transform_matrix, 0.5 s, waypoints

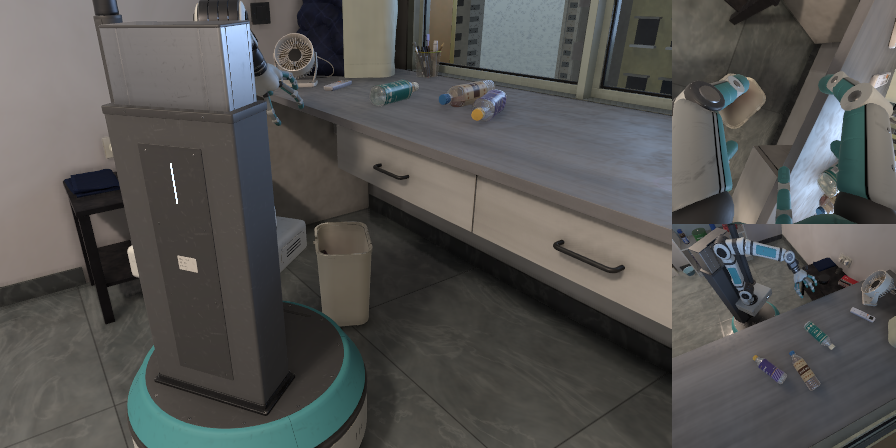R 548 157 781, 62 -7 -78, 38 -84 38, 131, tips 0 -73 147, 69 -22 147, 43 59 147, -43 60 147, -70 -22 147. Camera -900 -656 1111, 83 37 -41, 39 -92 -3
matrix: 0.684 0.383 0.621 0.548 0.533 -0.843 -0.068 0.157 0.498 0.378 -0.781 0.781; gripper: 0.131; thumb: 0.000 -0.073 0.147; index: 0.069 -0.022 0.147; middle: 0.043 0.059 0.147; ring: -0.043 0.060 0.147; little: -0.070 -0.022 0.147

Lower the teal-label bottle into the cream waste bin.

matrix: 0.725 -0.112 0.679 0.606 0.013 -0.984 -0.177 0.032 0.688 0.138 -0.712 0.869; thumb: 0.000 -0.074 0.147; index: 0.070 -0.022 0.147; ring: -0.044 0.060 0.147
